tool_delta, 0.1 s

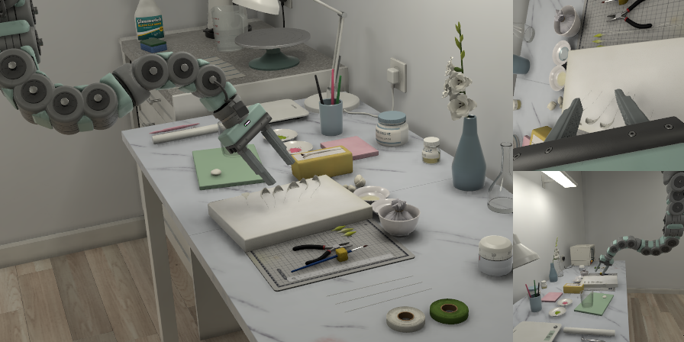R -1 717 1739, 57 82 -7, -66 40 -64, 57. Base. Camera 829, -3 38 92, 100 7 0

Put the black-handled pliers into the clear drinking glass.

R526526509502507482493 B500500500
